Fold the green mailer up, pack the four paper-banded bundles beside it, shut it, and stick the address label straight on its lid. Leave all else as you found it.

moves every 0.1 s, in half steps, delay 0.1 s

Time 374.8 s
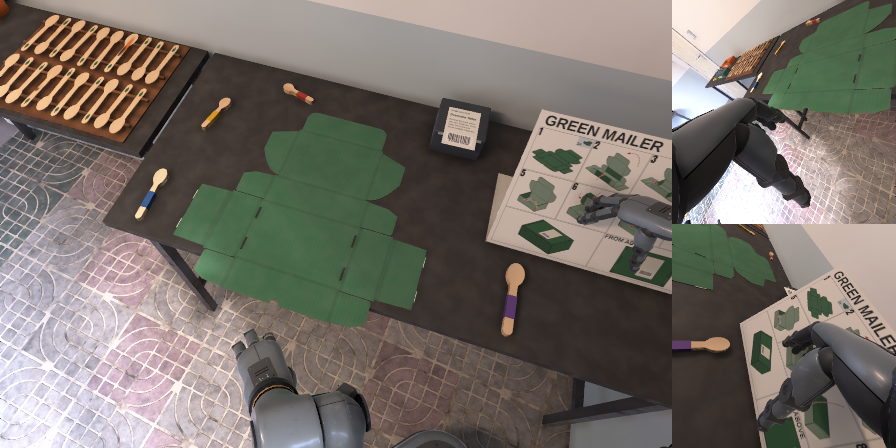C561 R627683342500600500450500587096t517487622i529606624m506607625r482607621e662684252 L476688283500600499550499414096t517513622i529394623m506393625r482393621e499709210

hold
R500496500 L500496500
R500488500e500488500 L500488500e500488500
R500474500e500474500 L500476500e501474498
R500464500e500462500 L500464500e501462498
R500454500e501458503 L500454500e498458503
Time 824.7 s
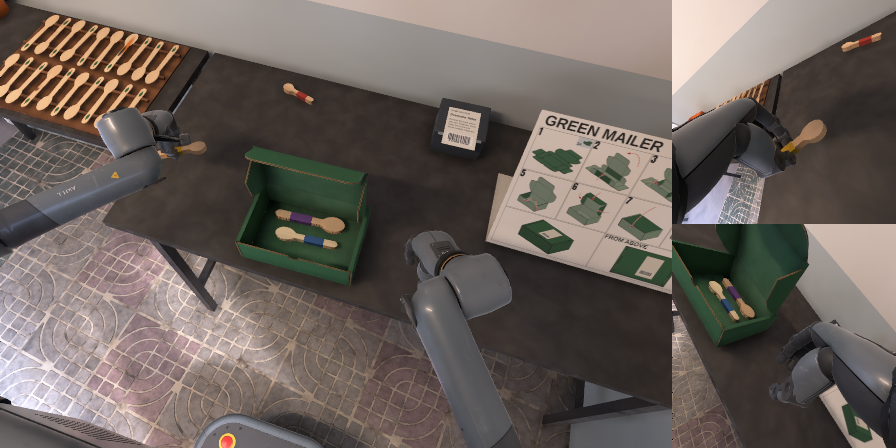C561 R537686328500600500482500598030t516523624i526570625m506570625r485570621e555651212 L409694398500600503514503401007t517466624i524443625m506443624r487445621e352642302

L532480401502522501500
L537492399500522500500
L539496400500522500500
L540496398500522500500
L542498399500522500500e499506495
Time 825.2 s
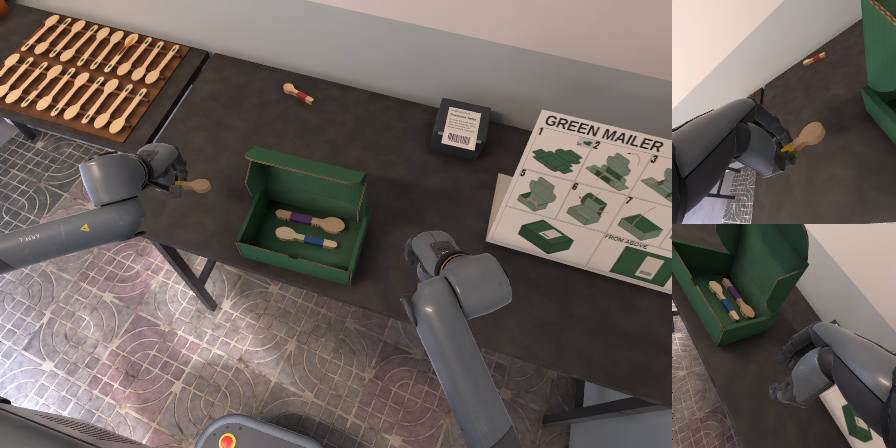C561 R537686328500600500482500598030t516523624i526570625m506570625r485570621e555651212 L418689372500600505493505400007t517466624i524443625m506443624r487445621e340639291

L558500420500518500500e523520516
L582504450500512500500e558542540
L601506468500510500500e583552557
L606508473497508501500
L604508472498508499500
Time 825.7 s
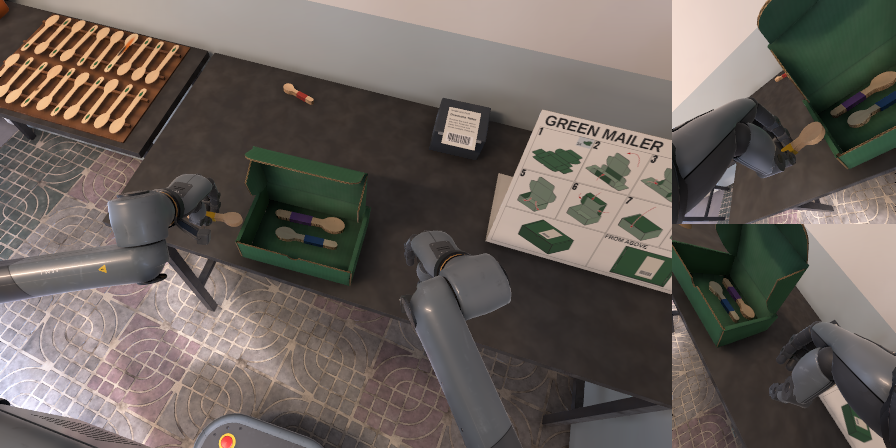C561 R537686328500600500482500598030t516523624i526570625m506570625r485570621e555651212 L439689356501600505480505402007t517466624i524443625m506443624r487445621e345645292

L602506471500508500500
L593514479497508501500
L578528492496506500500
L554552510490504501500e570508531
L529574530485502503500e558500527
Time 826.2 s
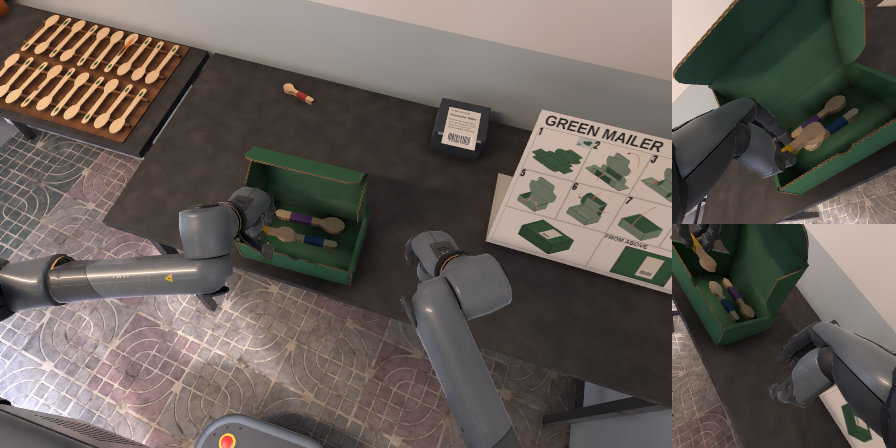C561 R537686328500600500482500598030t516523624i526570625m506570625r485570621e555651212 L464694352501600502474502404007t517466624i524443625m506443624r487445621e366655300

L508582526485500503500e546502517
L499578509489500503500
L496564500495500501500
L497548501
L497530501
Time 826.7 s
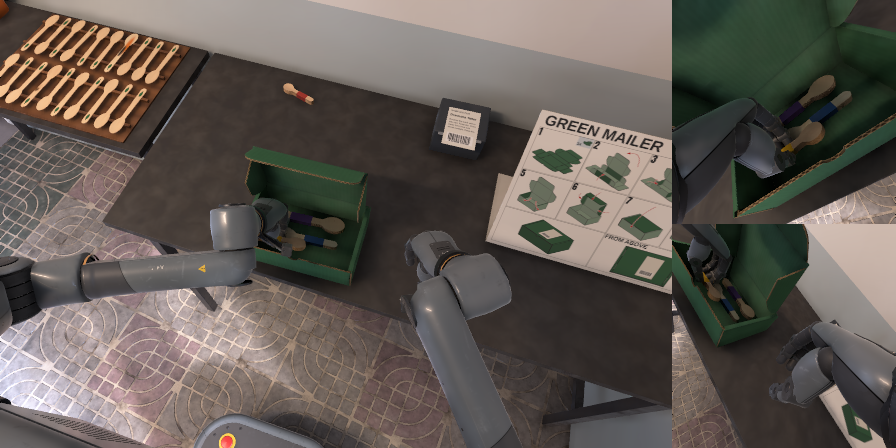C561 R537686328500600500482500598030t516523624i526570625m506570625r485570621e555651212 L466713356497600492473491404007t517467624i524444625m506444624r487445621e374657302

Li499517493m500507497r500506498
hold
Lt505466485i499517493m500508496r500505498
Lt504469487i499515493m500507496
Lt502485496i499507498m500503499r500502499
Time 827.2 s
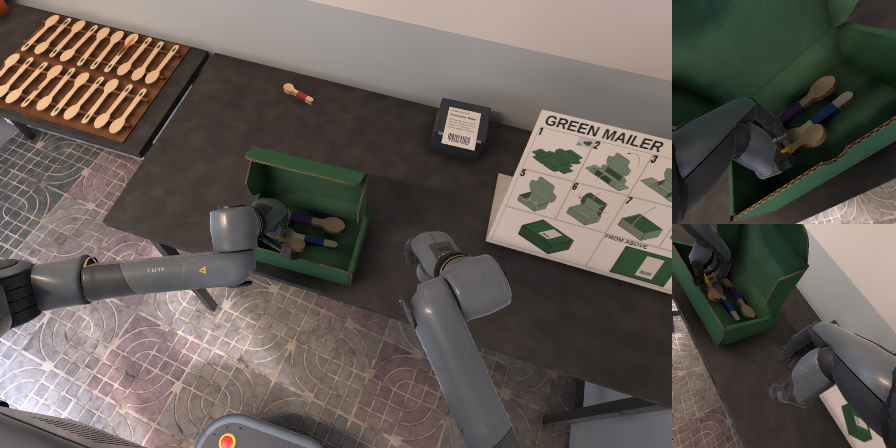C561 R537686327500600500482500598030t516523624i526570625m506570625r485570621e555651212 L466713357499600493473493404007t516468624i524446624m506445624r487445621e374658301

Lt500500499i500499500m500499500r500499500
L496522495t500500499i500498500m500498500
Lt500500499i500497500m500497500r500498500
Lt501499499i500495501m500497500r500497500
R502502497 Lt501501500i501493502m500495501r500496500
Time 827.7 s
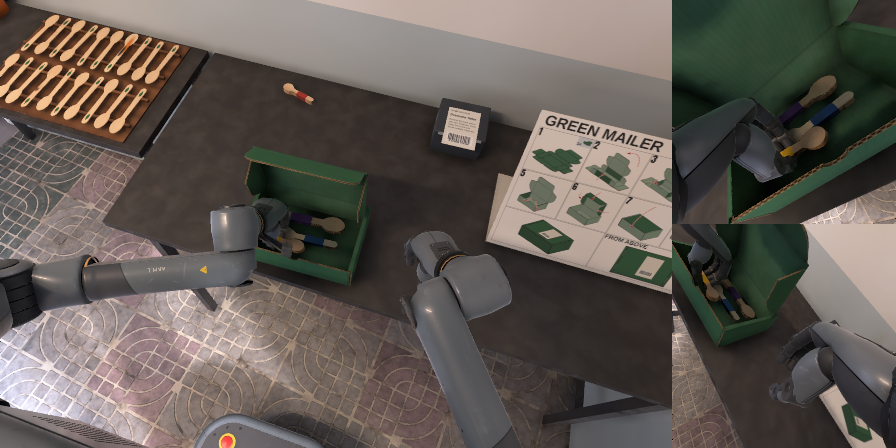C561 R537686328500600500482500598030t516523624i526570625m506570625r485570621e555651212 L466714357499600493473493404011t515473624i524447622m506444623r487443621e374658301

Lt501505500i501484502m500487501r499491500
Lt501507500i502479502m500485501r499491500
Lt501504500i502477503m500483502r499491500
Lt500501500i502477504m500484503
Lt500498500i502480503m500487503
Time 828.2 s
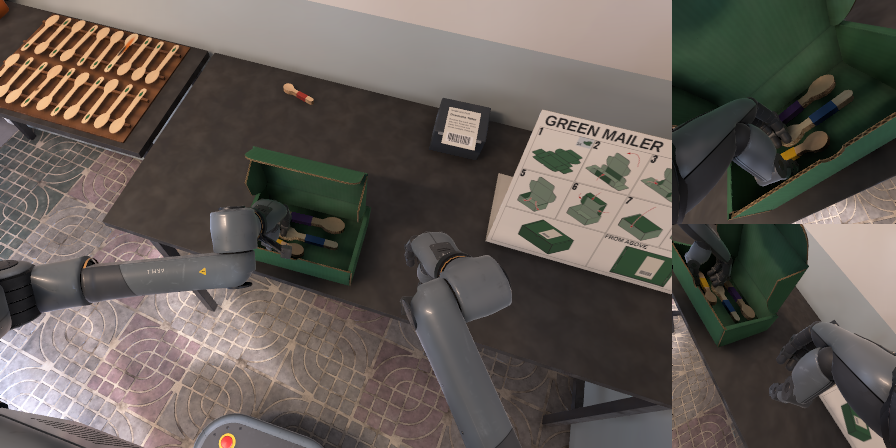C561 R537685327500600500482500598030t516523624i526570625m506570625r485570621e555651212 L466713356499600493473493404030t517478624i525434623m506430623r485431621e374658301

Li502482503
hold
Lm500495502
Lm500497502
L496524500i501488502m500498502
Lm500499502
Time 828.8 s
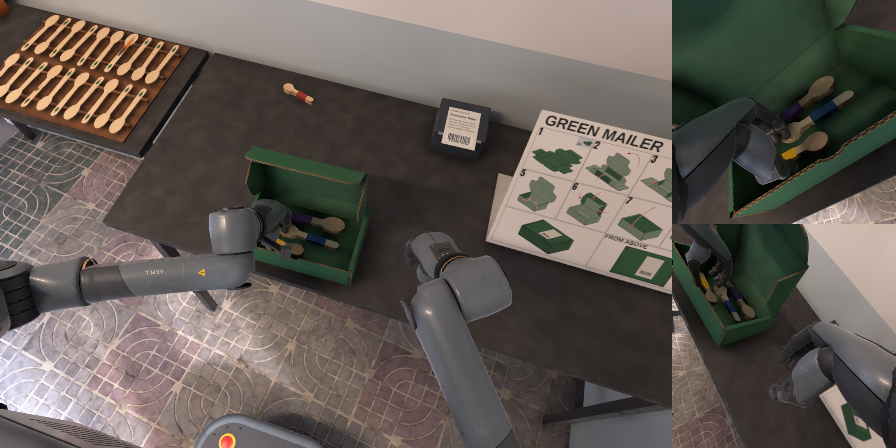C561 R537685327500600500482500598030t516523624i526570625m506570625r485570621e555651212 L466713356499600494473494404033t517477624i526428624m506426624r485430621e374658301

Li501489502m500499502
Li501489502m500500502
L493504496i501490502
L491474492496500502500i501491502m500500501
L491438488504500500500i500495501m500502499
L491412476513500498500i499508499m500503498e493480517
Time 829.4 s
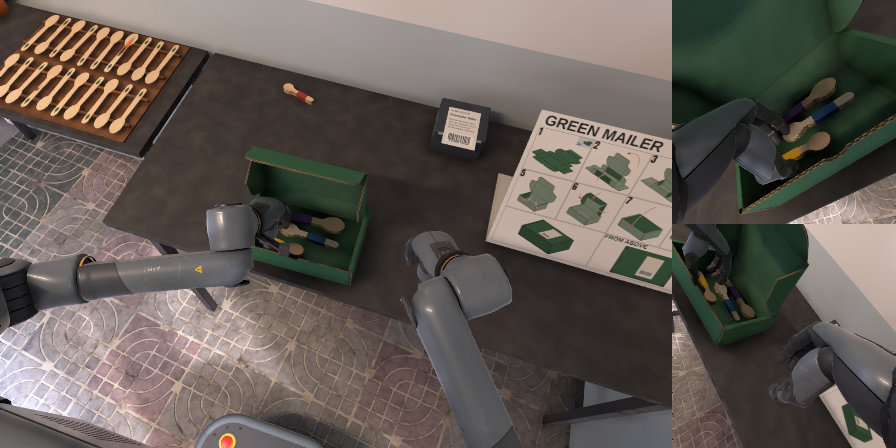C561 R537686328500600500482500598030t516523624i526570625m506570625r485570621e555651212 L466709356499600493473493404038t517476624i527418627m506427626r485430621e373657301

L478416466515500497500i499511498e480480511
L461432468515500497500i499509498m500502499
L436458486510504499500
L413482510504508500500
L399494523500508500500e427454483
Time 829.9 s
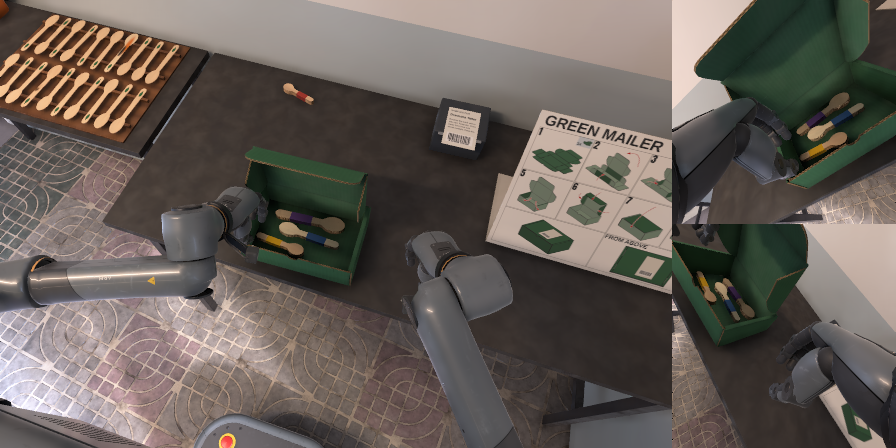C561 R537686327500600500482500598030t516523624i526570625m506570625r485570621e556651212 L455691352502600505471505404030t517476624i526429625m506430624r485430621e360653299

L396496523500508500500e429446482
L397496522500508500500e436442479
L397498522500508500500e445440480
L422496538499510502500
L456496560499512502500
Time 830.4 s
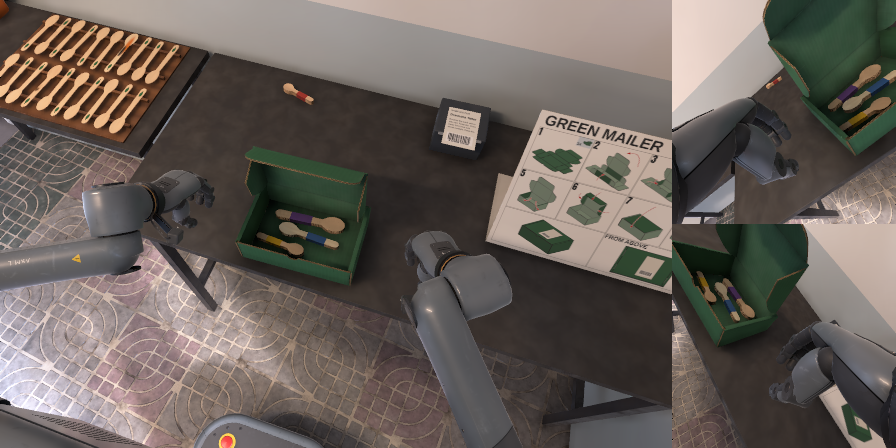C561 R537686327500600500482500598030t516523624i526570625m506570625r485570621e556651212 L427689361502600504462505408030t517476624i526430625m506430624r485430621e335634289

L491496580499512502500
L513496593499514502500
L525494597499514502500
L527492597499514502500
R500502496 L527498594499516502500
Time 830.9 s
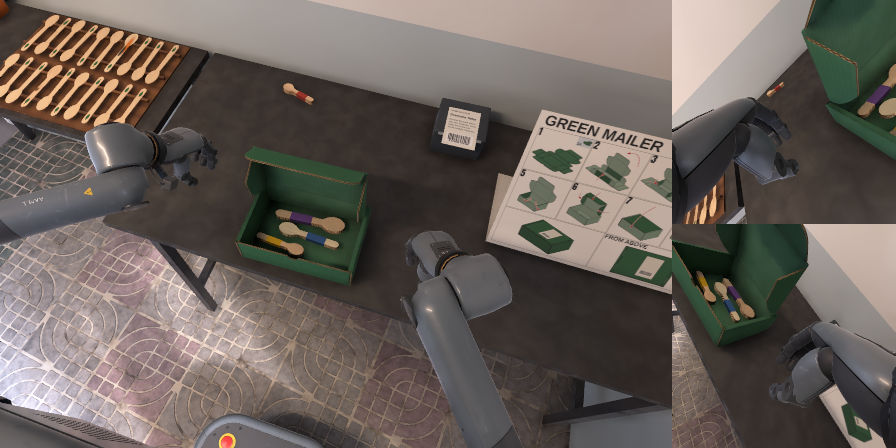C561 R537686328500600500482500598030t516523624i526570625m506570625r485570621e556651212 L429688384501600502452503413030t517476624i526430625m506430624r485430621e342633299

L527506594497516501500
L527514594497514501500
L526524591499514502500
L519520559501510503500
L510508519
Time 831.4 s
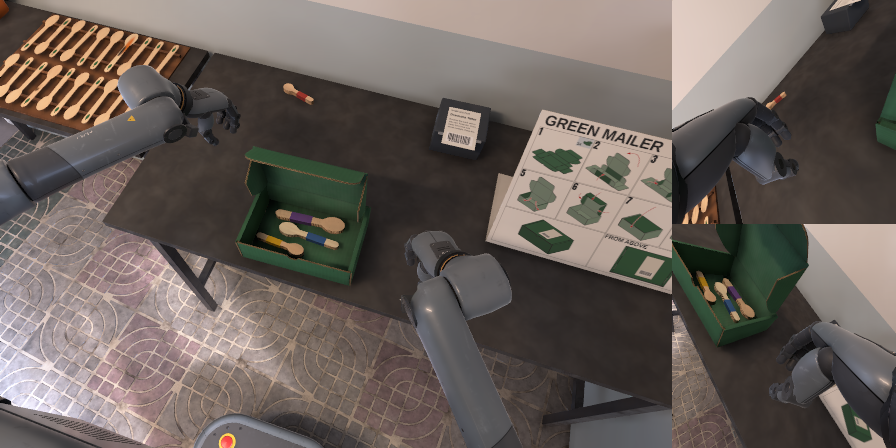C561 R537686328500600500482500598030t516523624i526570625m506570625r485570621e556651212 L435691410500600499440499420030t517476624i526430625m506430624r485430621e363632315

hold
hold
L497502494500500500500
L499504495
R501504498 L499502495 B501500499
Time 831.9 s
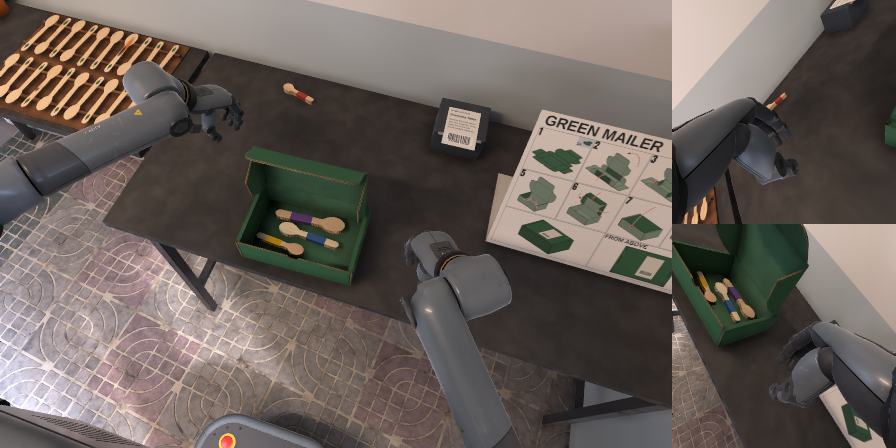C561 R537686328500600500482500598030t516523624i526570625m506570625r485570621e556651212 L436691412500600499439500421030t517476624i526430625m506430624r485430621e367632316

R499502497 L497500494 B508500499
B520500499
B532500499
B541500499
B550500502
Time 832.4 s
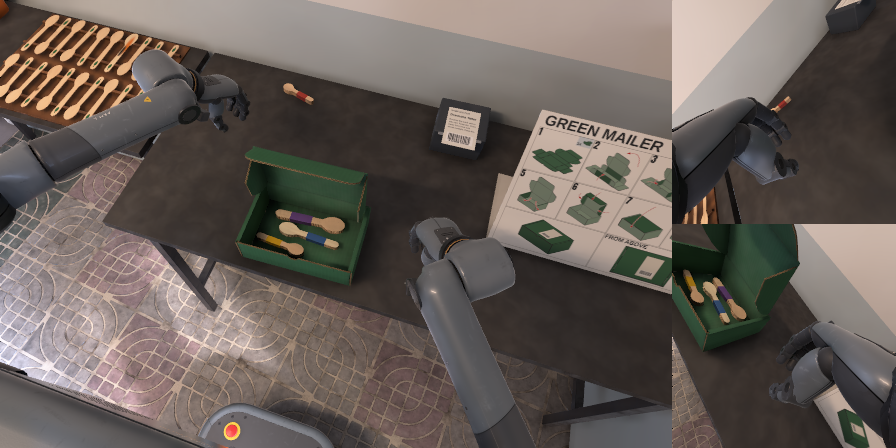C561 R540685336501600500482500598030t516523624i526570625m506570625r485570621e558651219 L440691421500600500439500421030t517476624i526430625m506430624r485430621e369632324

B557500504
B560501503
B559501503
B556500501
B550500499
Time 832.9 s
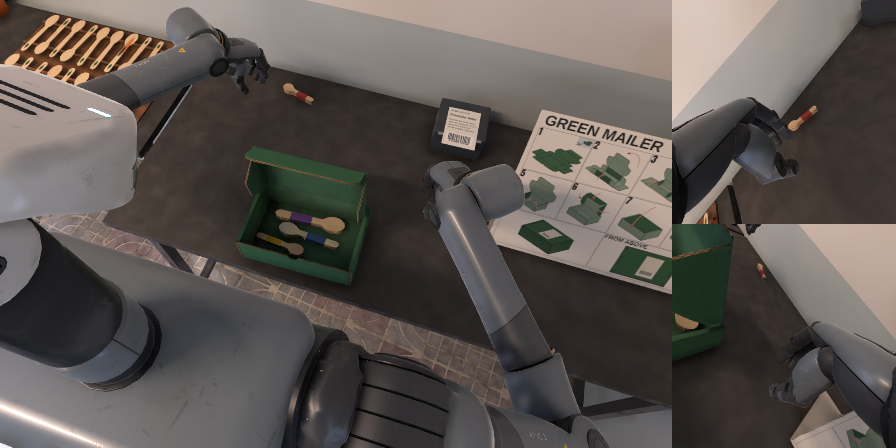C561 R549686367500600500481500598030t516523624i526570625m506570625r485570621e567651248 L448692450500600499439499420030t517476624i526430625m506430624r485430621e378632352

B542500499
B532500500
L505510515 B520500499
L503516515 B509500500
L498502503
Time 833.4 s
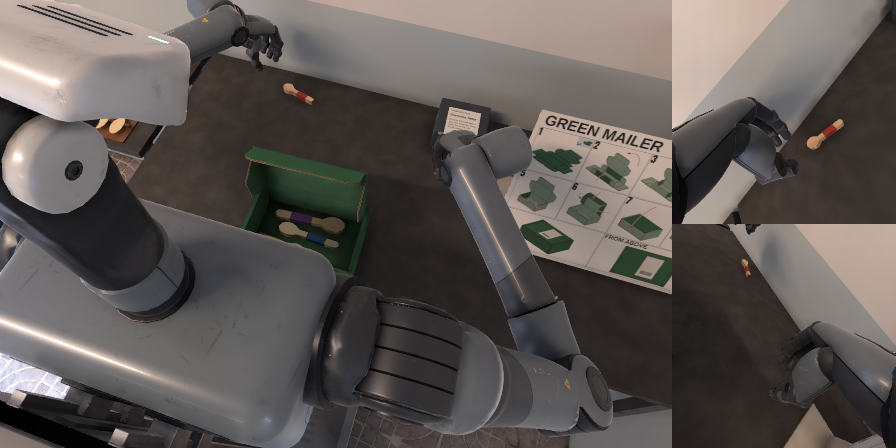C561 R555687384500600499482501598030t516523624i526570625m506570625r485570621e573652271 L454692467500600499439499421030t517476624i526430625m506430624r485430621e389632373

hold
hold
hold
L500508507500500500500
L500504504
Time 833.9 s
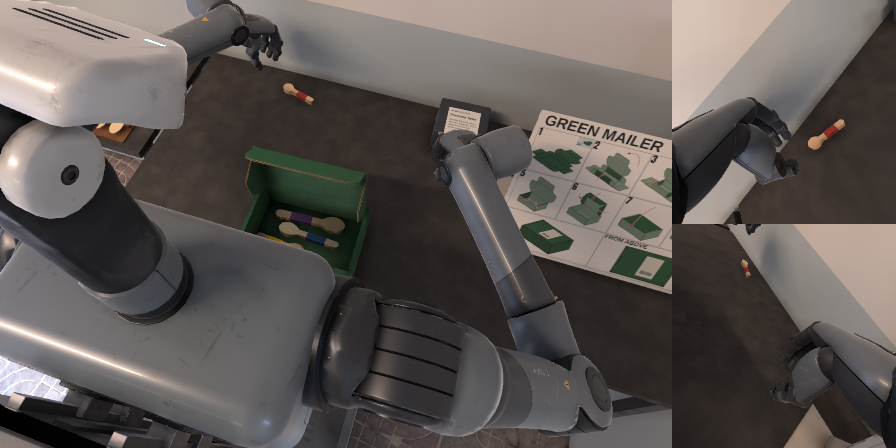C561 R554686383500600500482500598030t516523624i526570625m506570625r485570621e573652272 L454691467500600500439500421030t517476624i526430625m506430624r485430621e390633374

hold
hold
L534522497500498500500t500506500i501495500m500494500r499494500
L567550499500496500500
L585558501500494500500
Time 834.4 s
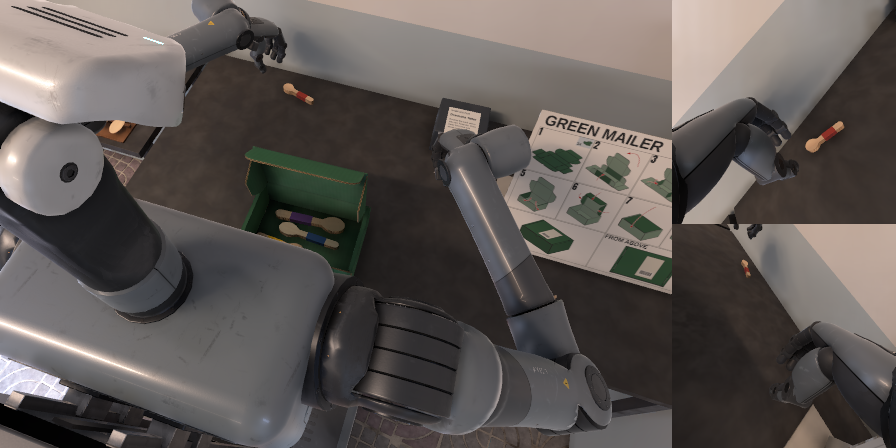C561 R554686383500600500482500598030t516523624i526570625m506570625r485570621e573652272 L458695466500600500440500420036t517479624i526427625m506427624r485427621e392634374

L579556499500494500500i500498500
L559562497502496501500
L534566497
L515566497
L504556500
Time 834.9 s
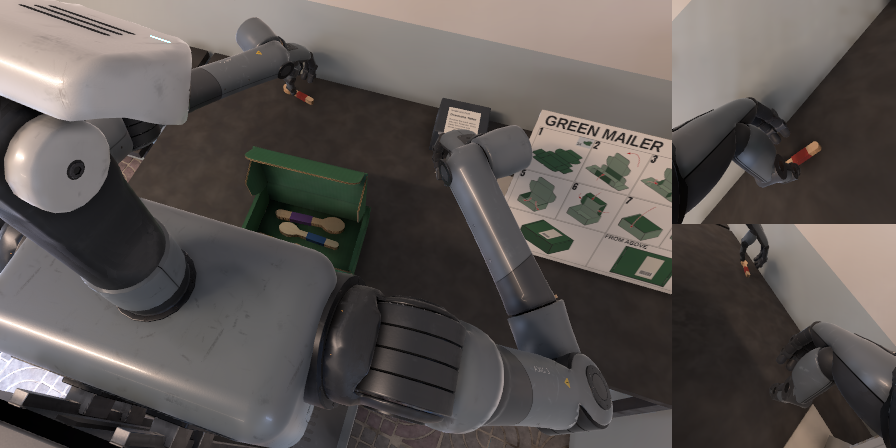C561 R555686383500600500482500598030t516523624i526570625m506570625r485570621e573652272 L474712466500600500443499418042t517482624i526424625m506424624r485424621e412639374

L502532501
hold
hold
hold
Lt500496500i500503500m500503500r500503500
Lt500494500i500505500m500505500r500505500
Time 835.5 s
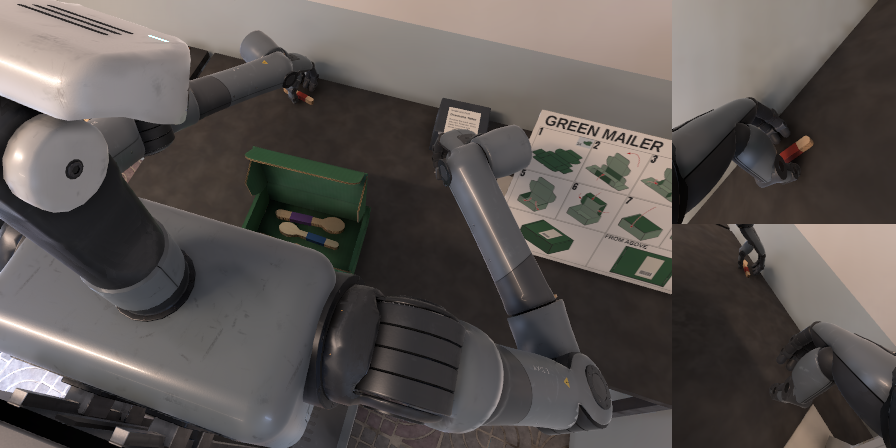C561 R554686383500600500482500598030t516523624i526570625m506570625r485570621e573652272 L474717466500600500443500418042t517483624i526424625m506424624r485424621e418641373

Lr500506500
Lt500495500i500505500m500505500r500506500
Lt500496500i500505500m500505500r501506500
Lt500496500i500505500m500505500r501506500
Lt500495500i500505500m500505500r501506500
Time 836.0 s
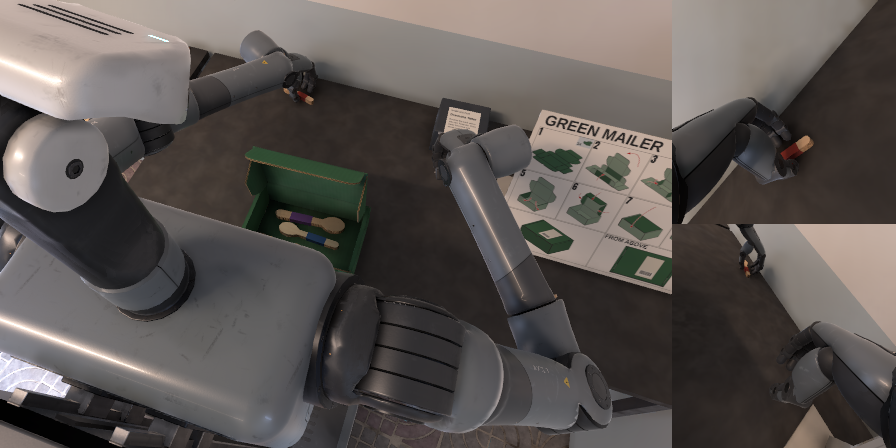C561 R554686383500600500482500598030t516523624i526570625m506570625r485570621e573652272 L474717466500600500443500418029t517476624i526431625m506431624r486432621e418641373

Lt500495500i500505500m500505500r501506500
Lt500495500i500505500m500505500r501506500
Lt500494500i500505500m500505500r501506500
Lt500494500i500505500m500505500r501506500
Lt500494500i499505500m500505500r501506499
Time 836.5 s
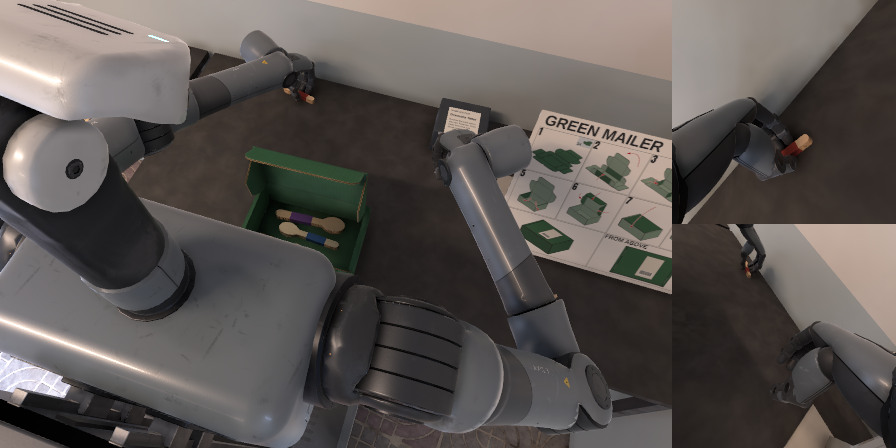C561 R554686383500600500482500598030t516523624i526570625m506570625r485570621e573652272 L474717466500600500443500418015t517471624i525439625m506439625r486442621e418641373

Lt500498500m500505500r500505499
Lt500499499i500500499m500505500r500501499
Li500500499m500505500
Lt502484495i499509497m500502498r500502499
L498502499t503472490i499516495m500504496
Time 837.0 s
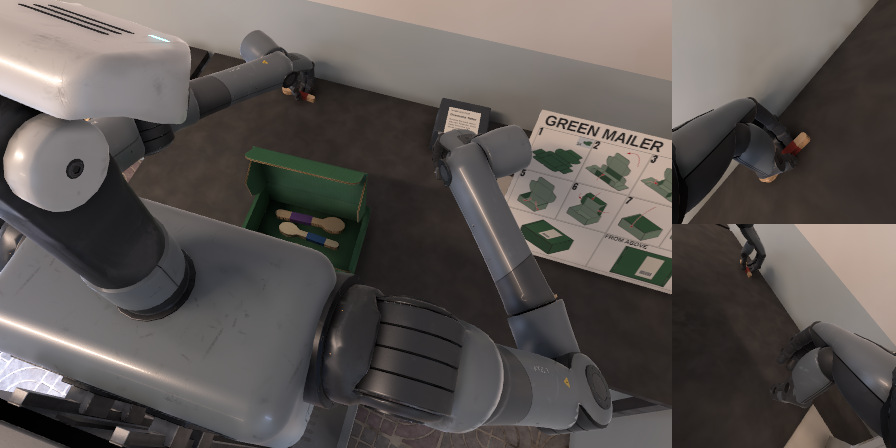C561 R555686383500600500482500598030t516523624i526570625m506570625r485570621e573652272 L474717466500600500443500418010t516470624i525441625m506446625r487446621e418641373

Lt504464484i498520492m500507495r500504499
Lt504466485m500508496r500504498
Lr500505498
hold
hold
L499486497
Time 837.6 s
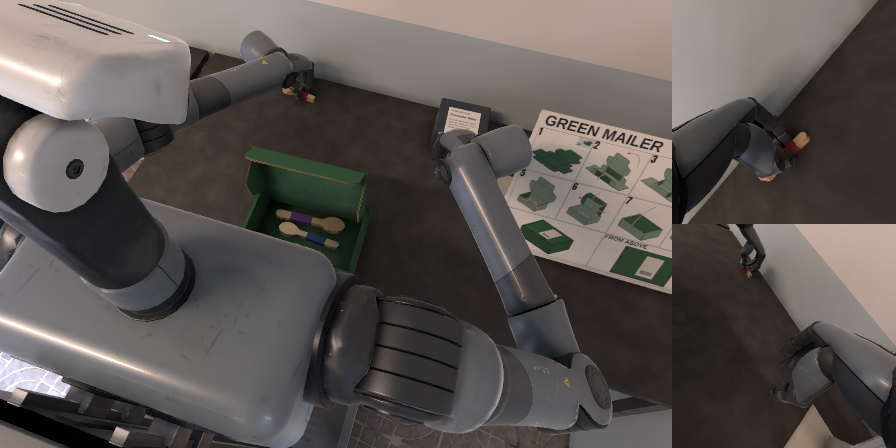C561 R555686383500600500482500598030t516523624i526570625m506570625r485570621e573652272 L474717466500600500443500418006t516466624i524442625m506445624r487446621e417641373

L495472497
L473468498
L448474498
L434478499e431492500
L431480500
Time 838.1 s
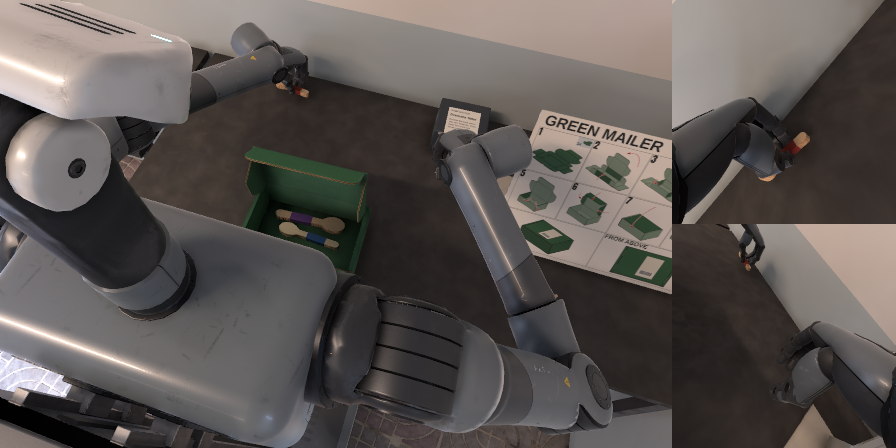C561 R555686383500600500482500598030t516523624i526570625m506570625r485570621e573652272 L466711466500600500443500418006t516466624i524442625m506445624r487446621e403640373

L430480501
L436484500
L461488500
L487496499t505467486r500506497
hold
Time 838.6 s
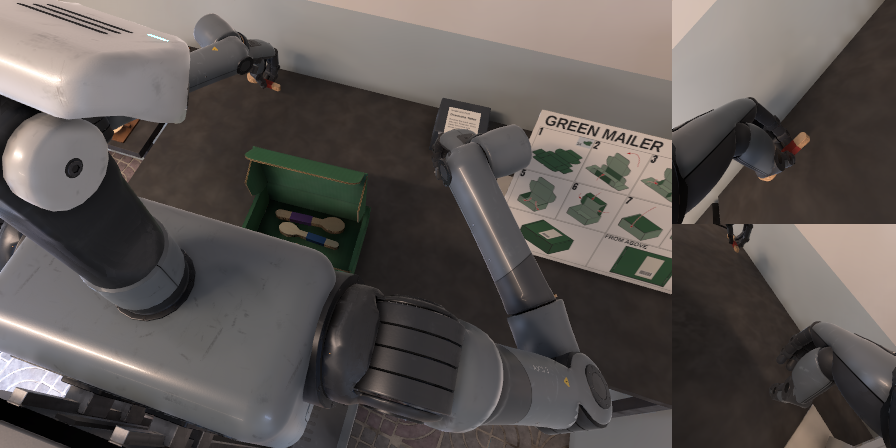C561 R554686383500600500482500598030t516523624i526570625m506570625r485570621e573652272 L452707466500600500443500418006t516466624i524442625m506445624r487446621e392639372

hold
hold
hold
B497500500
B488500500
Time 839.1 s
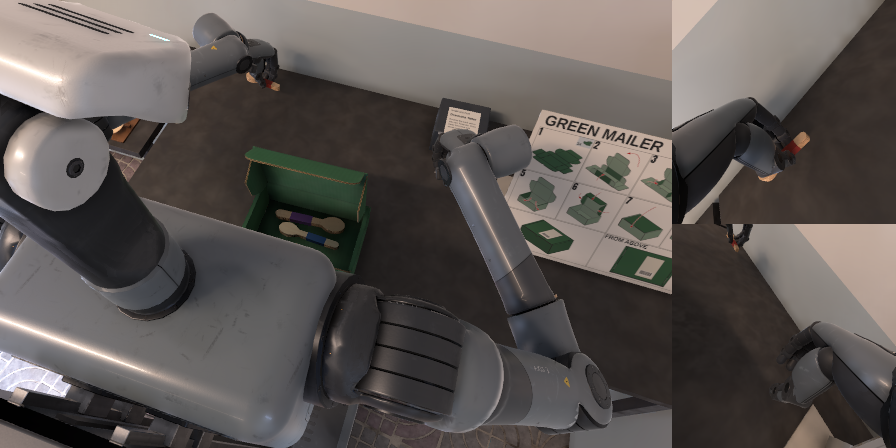C561 R554686383500600500482500598030t516523624i526570625m506570625r485570621e573652272 L452707466500600500443500418006t517466624i524442625m506445624r487446620e392639372

B474500500
B461500500
B451500500
B444500500
B439500499
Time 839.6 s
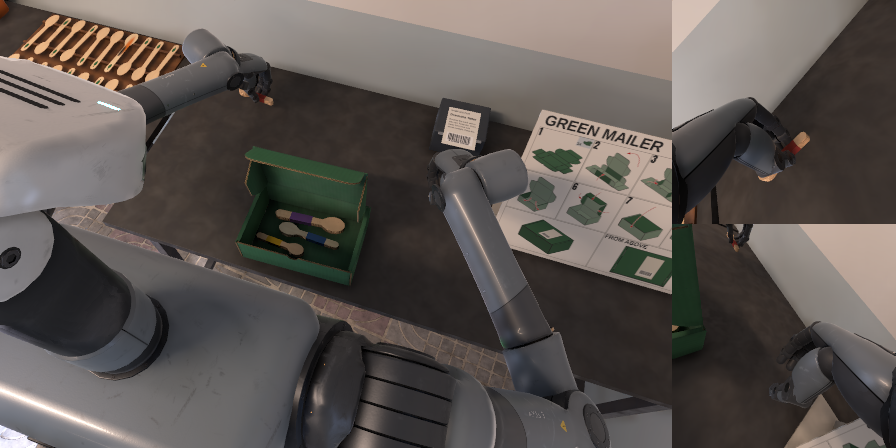C561 R550686368500600500482500598030t516523624i526570625m506570625r485570621e568652257 L447707451500600500443500418006t517466624i524442625m506445624r487446620e388639357

B437500498
B440500499
B445500500
L491492479 B453500500
L500506500 B465500501
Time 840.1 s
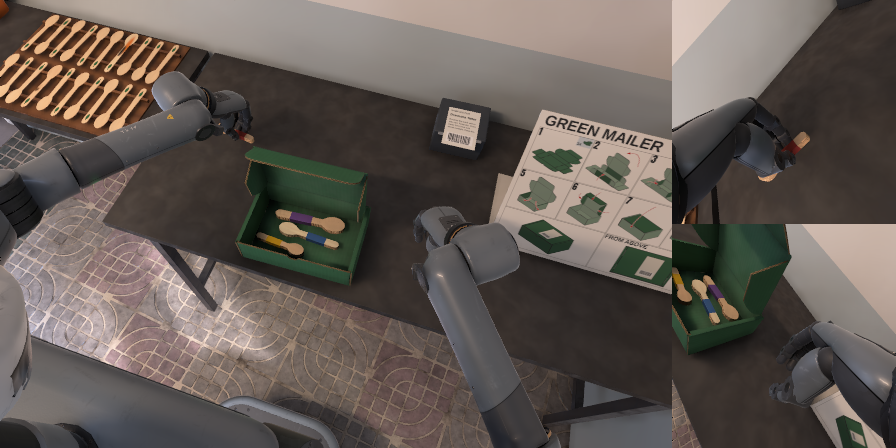C561 R540685336500600501482500598030t516523624i526570625m506570625r485570621e559651220 L438706419499600501443500418006t517466624i524442625m506445624r487446620e372639324

B479500501
B490500497
hold
L524498495
hold
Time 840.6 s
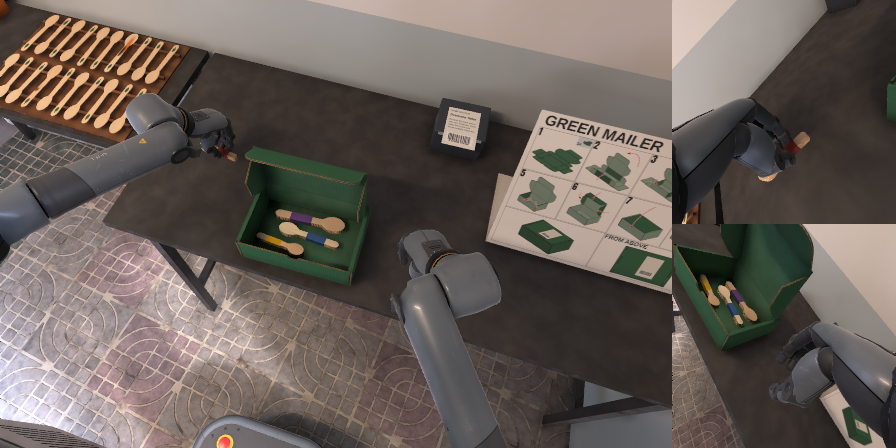C561 R534685327501600500481500598030t516523624i526570625m506570625r485570621e556651213 L431707410501600500443501418006t517466624i524442625m506445624r487446620e372639315

L504504498
hold
hold
hold
hold
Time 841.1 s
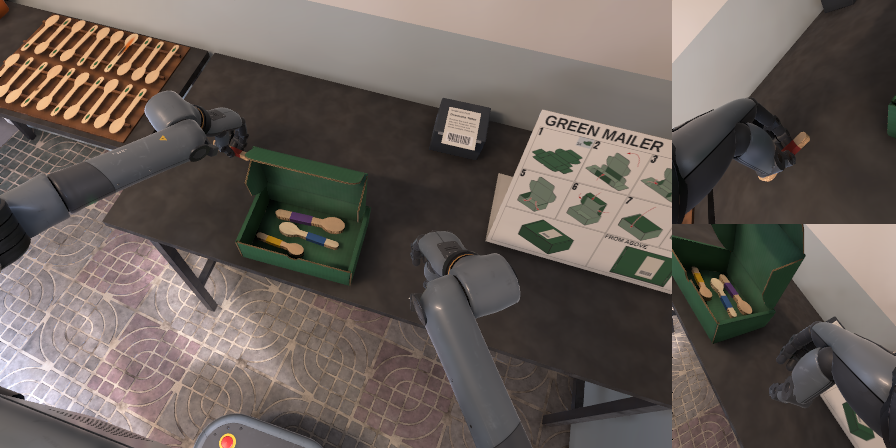C561 R539687328499600499482500598030t516523624i526570625m506570625r485570621e555651212 L437708411499600500443499418006t517466624i524442625m506445624r487446620e370639314

L502498492
R511506502 L498496487500498500500
R509506501 L485478461502492501500
L469456429503486499500
L457442411504484498500
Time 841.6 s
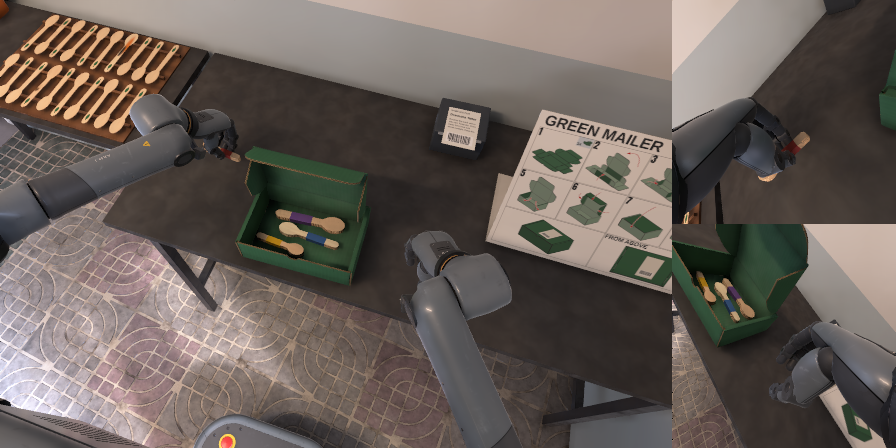C561 R537686328500600499482500598030t516523624i526570625m506570625r485570621e555651212 L433705407500600501445500417006t517466624i524442625m506445624r487446620e363639311

L455442405504484498500
L471460402502484497500
L486478400501486498500
L493486397500488500500
L489488395500488500500e478498471
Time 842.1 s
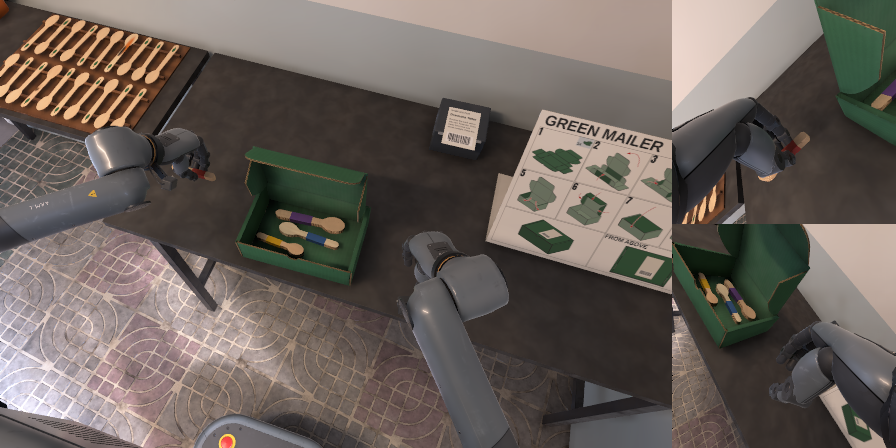C561 R536685327500600500482500598030t516523624i526570625m506570625r485570621e555651212 L424692382502600505457505410006t517466624i524442625m506445624r487446620e342636296

L493490397500488500500e485502478
L506492406500488500500
L545500434498488499500
L585506461498490499500
L607506474499492502500
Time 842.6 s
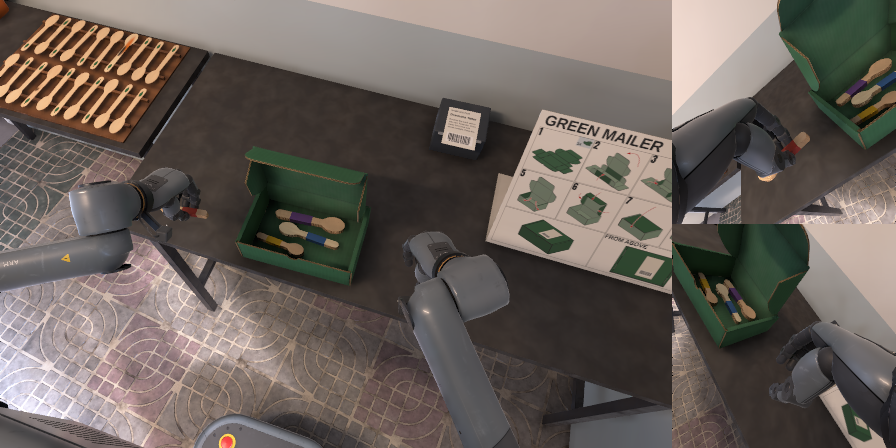C561 R536685327500600500482500598030t516523624i526570625m506570625r485570621e555651212 L427689358502600505467506406006t517466624i524442625m506445624r487446620e336638287

L606508476499492502500
L603506474497494501500e608548560
L601506473498496499500e608536553
L604504477497498501500e613528549
L604506479e616518544
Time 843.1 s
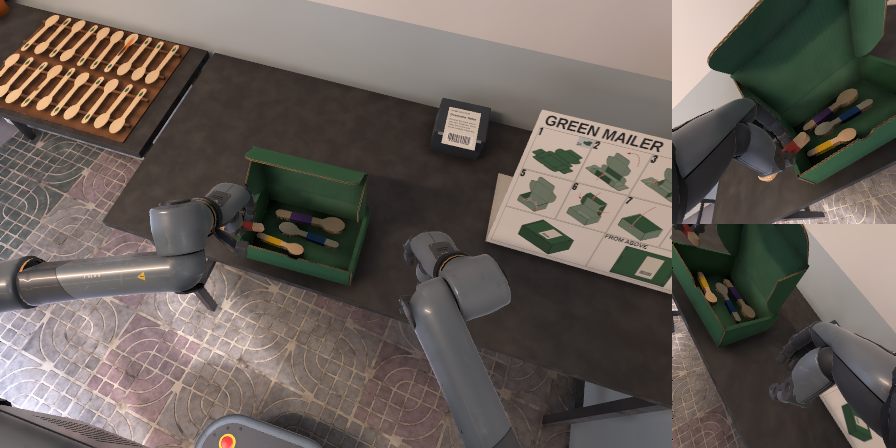C561 R536685327500600500482500598030t516523624i526570625m506570625r485570621e555651212 L456690352501600504473504404006t517466624i524442625m506445624r487446620e360653298

L606506480496500502500e614510538
L602508480495500501500e611504532
L591520486493500500500e602498524
L575538497493500500500
L552560509493500500500
